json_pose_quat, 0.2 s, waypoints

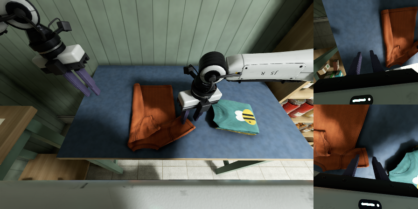R 389 -137 28, -1 0 -100, 25 -97 0, 47. L 450 246 132, 0 -18 -98, -1 -98 18, 31. Base. Head 0 54. Camera 143 0 479, 58 0 -81, 0 -100 0
{"right": {"position": [0.389, -0.137, 0.028], "rotation": [0.001, -0.992, -0.127, 0.005], "gripper": 0.047}, "left": {"position": [0.450, 0.246, 0.132], "rotation": [0.090, 0.996, -0.005, 0.000], "gripper": 0.031}, "base": [0.000, 0.000, 0.000], "head": [-0.002, 0.950]}

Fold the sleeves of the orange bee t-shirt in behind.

{"right": {"position": [0.389, -0.136, 0.022], "rotation": [0.001, -0.992, -0.127, 0.004]}}
